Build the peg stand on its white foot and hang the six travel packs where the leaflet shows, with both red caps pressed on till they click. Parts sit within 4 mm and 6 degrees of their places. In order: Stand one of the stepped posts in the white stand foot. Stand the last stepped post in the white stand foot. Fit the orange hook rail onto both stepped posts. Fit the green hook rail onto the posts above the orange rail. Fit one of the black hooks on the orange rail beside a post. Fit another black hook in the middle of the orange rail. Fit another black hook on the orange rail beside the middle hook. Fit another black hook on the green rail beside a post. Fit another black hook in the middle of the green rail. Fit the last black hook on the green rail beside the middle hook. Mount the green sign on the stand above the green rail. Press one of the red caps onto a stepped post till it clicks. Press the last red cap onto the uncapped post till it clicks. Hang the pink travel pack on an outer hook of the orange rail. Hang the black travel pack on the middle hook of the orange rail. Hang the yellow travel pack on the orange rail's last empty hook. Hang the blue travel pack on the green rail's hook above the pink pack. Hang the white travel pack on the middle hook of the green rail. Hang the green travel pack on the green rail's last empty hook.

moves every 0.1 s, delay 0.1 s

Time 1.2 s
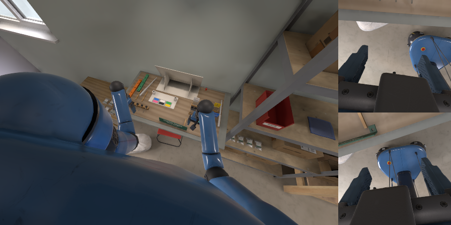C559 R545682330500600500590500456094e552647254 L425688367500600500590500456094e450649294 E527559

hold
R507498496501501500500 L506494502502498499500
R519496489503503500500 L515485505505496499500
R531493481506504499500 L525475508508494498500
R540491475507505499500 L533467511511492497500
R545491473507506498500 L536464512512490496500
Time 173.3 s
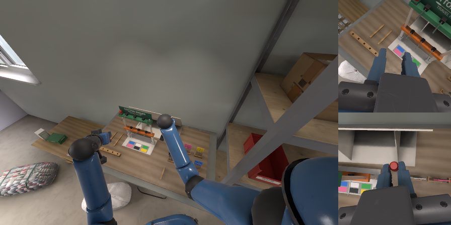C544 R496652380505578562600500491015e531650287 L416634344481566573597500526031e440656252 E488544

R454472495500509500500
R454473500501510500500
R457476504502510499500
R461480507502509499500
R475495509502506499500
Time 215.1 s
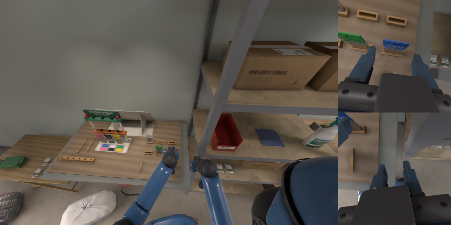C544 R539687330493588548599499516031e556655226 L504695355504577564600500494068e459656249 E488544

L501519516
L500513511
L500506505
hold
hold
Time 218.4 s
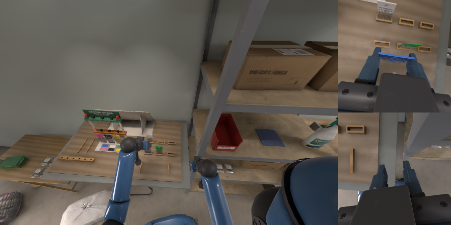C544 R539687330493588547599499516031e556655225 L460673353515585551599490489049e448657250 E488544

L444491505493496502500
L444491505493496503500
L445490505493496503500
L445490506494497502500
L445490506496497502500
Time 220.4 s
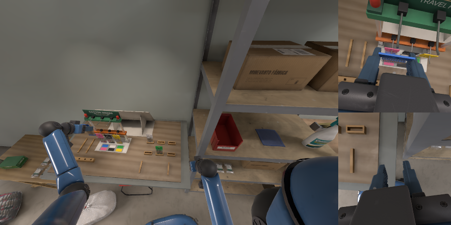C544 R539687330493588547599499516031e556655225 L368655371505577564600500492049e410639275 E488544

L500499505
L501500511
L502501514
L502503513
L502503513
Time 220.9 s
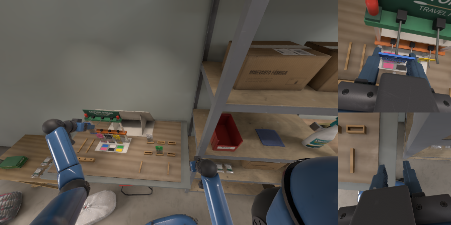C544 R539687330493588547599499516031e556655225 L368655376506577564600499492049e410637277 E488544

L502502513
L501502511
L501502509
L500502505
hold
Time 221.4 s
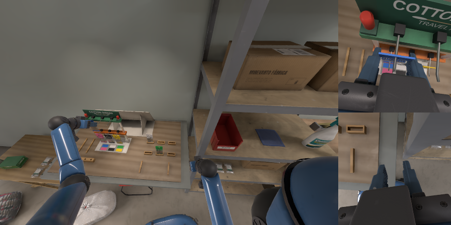C544 R539687330493588547599499516031e556655225 L369657382506577564600499492049e410634281 E488544

hold
hold
hold
L500500500500500500510
L500500500500500500505
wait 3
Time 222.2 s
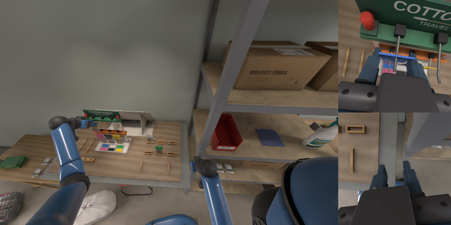C544 R539687330493588547599499516031e556655225 L369657382505577564600500492049e410634282 E488544

hold
hold
hold
L500489491
L499480481
L501481470
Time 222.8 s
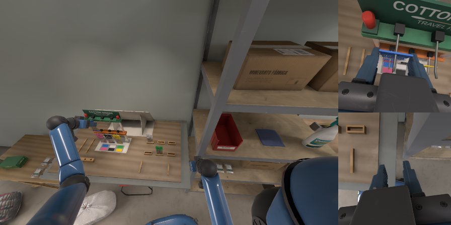C544 R539687330493588547599499516031e556655225 L369654379505577564600500492054e410634281 E488544

L506488464500500500503
L520503471
L536516483500499500507
L546521495
L549520503499498500503
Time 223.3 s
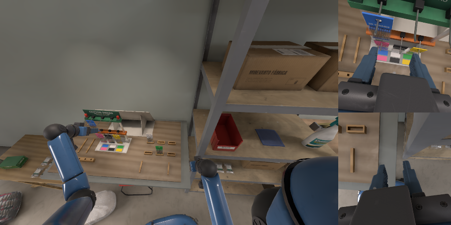C544 R539687330493588548599499516031e556655226 L380655366504576564600500494061e417644271 E488544

L550520507
L549519507500499500500
L549519506500499500500
L549519506500499500503
L549518506
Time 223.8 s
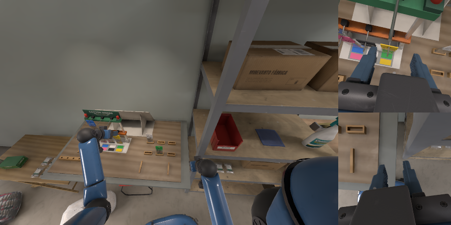C544 R539687330493588547599499516031e556655225 L407666370502577564600500496067e431651265 E488544

L550518507
L550518508
L550518508
L550518507500501499500
L550518507
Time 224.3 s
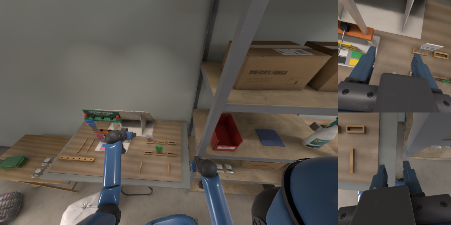C544 R539687330493588547599499516031e556655225 L434676374502577564600500497067e441654261 E488544

L548517507501502500500
L546515507
L539513506
L529509505
L515505502
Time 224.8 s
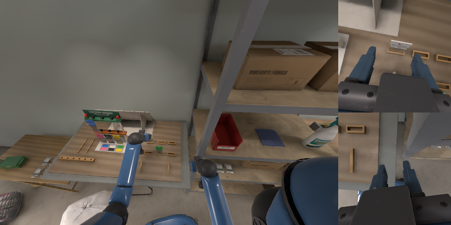C544 R539687330493588547599499516031e556655225 L458684378503577564600501495067e449653262 E488544

hold
hold
hold
L500499500
L500505505
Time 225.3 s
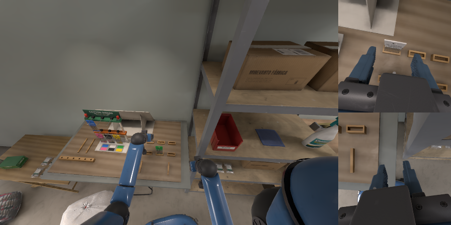C544 R539687330493588547599499516031e556655225 L460685379503577564600500495067e450653262 E488544

L501515513
L501522519
L501524520
L500521517
L500515513
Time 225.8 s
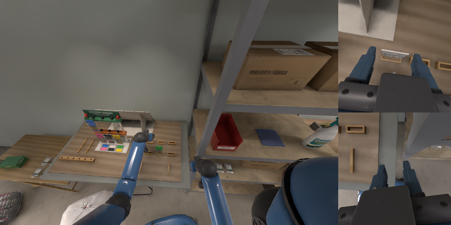C544 R539687330493588547599499516031e556655225 L461695387503577564600500495067e450650269 E488544

L501509508
hold
hold
L500499500500500500460
L500500500500500500460
L500500500500500500460
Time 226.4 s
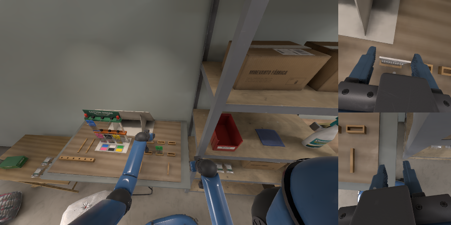C544 R539687330493588547599499516031e556655225 L461698390503577564600500495067e451648273 E488544

hold
hold
L500500500500500500460
L499500500500500500490
L499500500500500500490
L500500500500500500490
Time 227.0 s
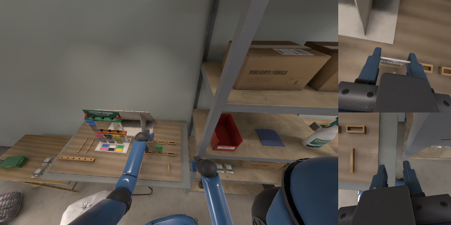C544 R539687330493588547599499516031e556655225 L461698390503577564600500495049e451648273 E488544

hold
hold
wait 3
L500487500
L499475500
L495469498499501500500
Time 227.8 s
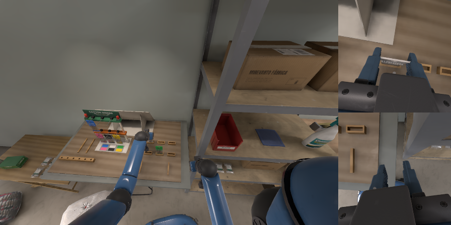C544 R539687330493588547599499516031e556655225 L461694390503577564600500495049e451648272 E488544

L488469495499502501500
L475473489498503503500
L463478484496503504500
L457481482496504504500
L454481481496504503500
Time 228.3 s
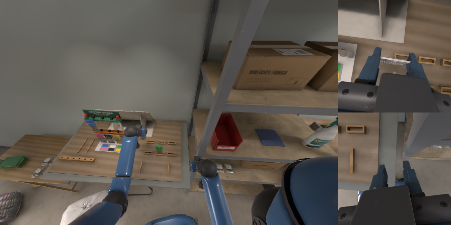C544 R539687330493588547599499516031e556655225 L448680384503579561599504490049e447650270 E488544

L454480481497503503500
L455480481498502502500
L456481481498500501500
L455480481499499500500
L455480481501498498500
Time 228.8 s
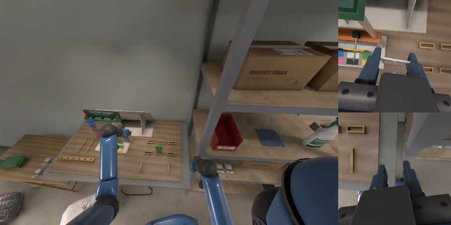C544 R539687330493588547599499516031e556655225 L424669373502582557599507486049e439651267 E488544

L456480480501497497500
L456480480502496497500
L456479482503496496500
L456479487503497497500
L456479494503498498500
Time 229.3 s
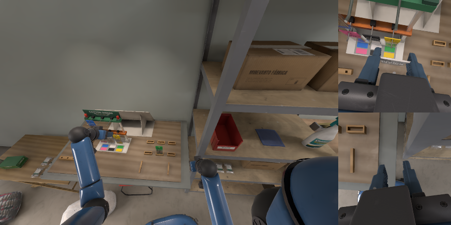C544 R539687330493588547599499516031e556655225 L399658363504579561600501492049e430651265 E488544

L463482506503499498500
L473486517502500499500
L485491523501501501500
L495496522501500501500
L501499513
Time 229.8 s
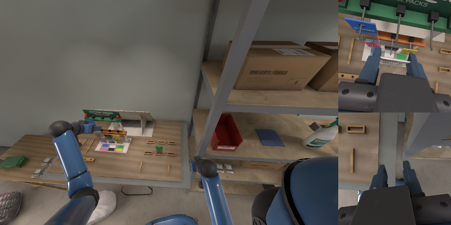C544 R539687330493588547599499516031e556655225 L384650369505577564600500492049e419644272 E488544

L501499504
hold
L500499499
L500500501
L501500505
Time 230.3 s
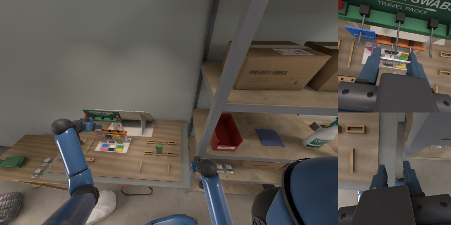C544 R539687330493588548599499516031e556655226 L384650371505577564600500493049e419643274 E488544

L501499510
L501501513
L501502513
L502503513
L501502513
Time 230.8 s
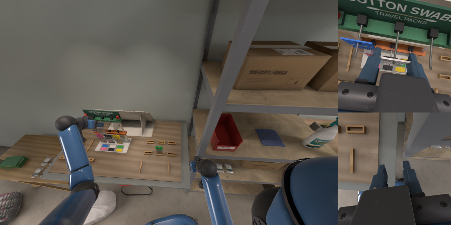C544 R539687330493588547599499516031e556655225 L385651377505577564600500493049e418641277 E488544

L501502512
L501503509
L501502505
hold
hold
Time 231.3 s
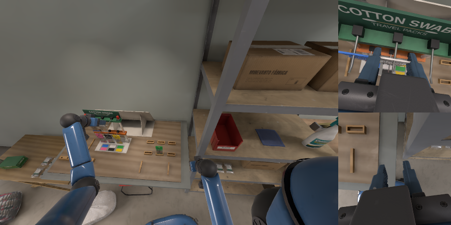C544 R539687330493588547599499516031e556655225 L385652382505577564600500493049e418639280 E488544

hold
L500500499500500500510
L500500500500500500505
hold
L500499500
hold
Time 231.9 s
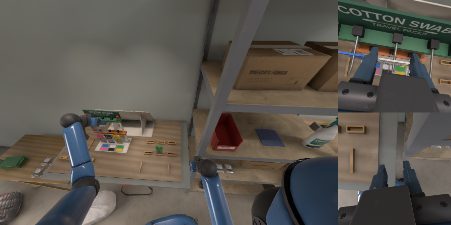C544 R539687330493588547599499516031e556655225 L385652382505577564600500493059e418639280 E488544

hold
hold
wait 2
L499489491
L500479481
L510480474
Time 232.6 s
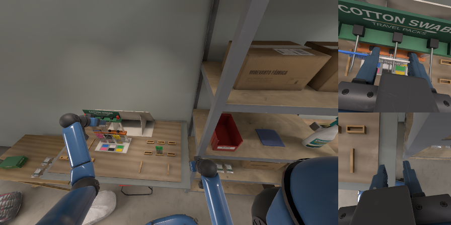C544 R539687330493588547599499516031e556655225 L385650381505577564600500493054e418639279 E488544

L523487470499500499500
L535498471498499498500
L544508474497498498500
L550514478497498499500
L551516483497498499500
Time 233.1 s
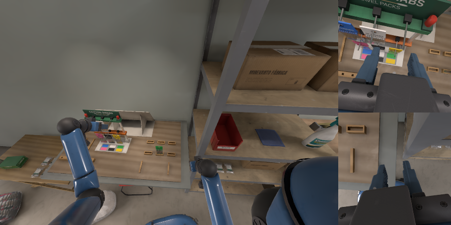C544 R539687330493588547599499516031e556655226 L399646366505578563600498495054e426647271 E488544

L551519489
L550520493498499499504
L550522494498498498500
L549523493498498497510
L549523492498498497500
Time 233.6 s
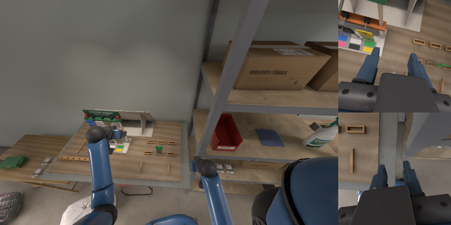C544 R539687330493588547599499516031e556655225 L427656360504580560600496498054e439654260 E488544

L549524491498498497504
L548525491499499497500
L547524491
L547524492502502501500
L547525493504503503500
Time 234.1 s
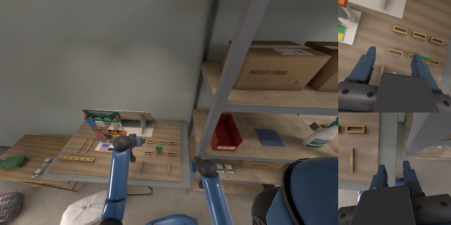C544 R539687330493588547599499516031e556655225 L453670356506581558600492501067e447657250 E488544

L547525493504504503500
L544523493504504504500
L536519494504503503500
L527514496503503502500
L515507498
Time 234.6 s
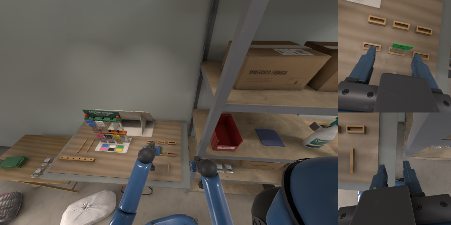C544 R539687330493588547599499516031e556655225 L477683353504577563600499495067e450658242 E488544

hold
hold
L499500500
L500502501
L500511509
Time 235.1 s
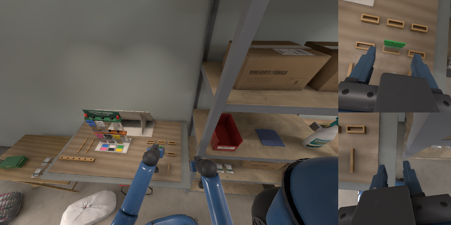C544 R539687330493588547599499516031e556655225 L481685352504577564600500494067e451658242 E488544

L501520517
L501524520
L501523519
L501518516
L501513511
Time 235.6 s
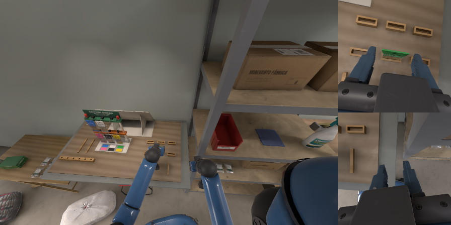C544 R539687330493588547599499516031e556655225 L482695360504577564600500494067e453657248 E488544

L501507505
hold
hold
L500499500500500500460
L500500500500500500460
L500500500500500500460
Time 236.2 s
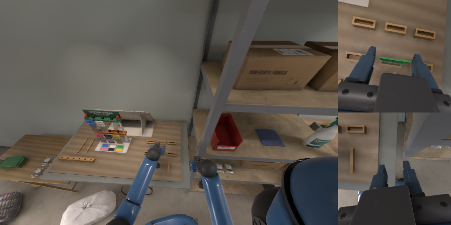C544 R539687330493588547599499516031e556655225 L482698364504577564600500494067e453657250 E488544

hold
L500499500500500500460
L500499500500500500490
L500499500500500500490
L500500500500500500490
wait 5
L500487500
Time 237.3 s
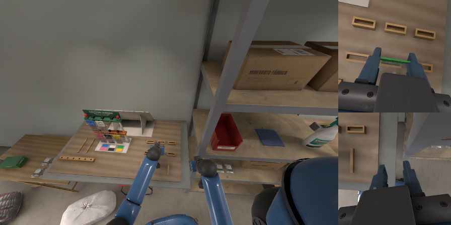C544 R539687330493588547599499516031e556655225 L482698364504577564600500494049e453657250 E488544

L499475500
L495469500
L488469500
L474473500
L460477500
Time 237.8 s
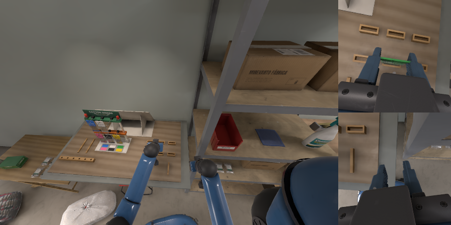C544 R539687330493588547599499516031e556655225 L479686364504577564600500494049e453656251 E488544

L453479500
L452479500
L452480500
L453480500500500501500
L453479500
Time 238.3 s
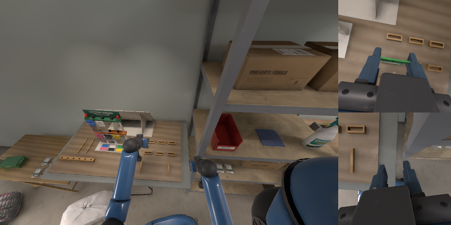C544 R539687330493588547599499516031e556655225 L455674363505577564600499493049e448657251 E488544

L453479500
L452479500500500500500
L452479500
L452479500
L452479500
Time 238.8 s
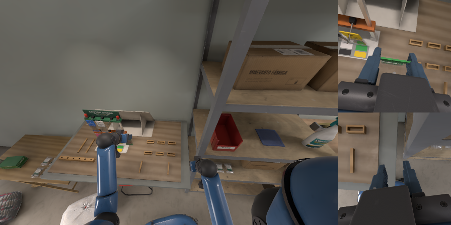C544 R539687330493588547599499516031e556655225 L429663363505577564600500493049e441655256 E488544

L453479500
L454480501
L462483504
L472487509
L486493516
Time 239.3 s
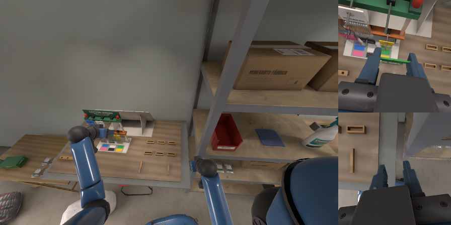C544 R539687330493588548599499516031e556655225 L404652363505577564600500493049e430650265 E488544

L497498520
L502500513
L502499504500501500500
hold
hold
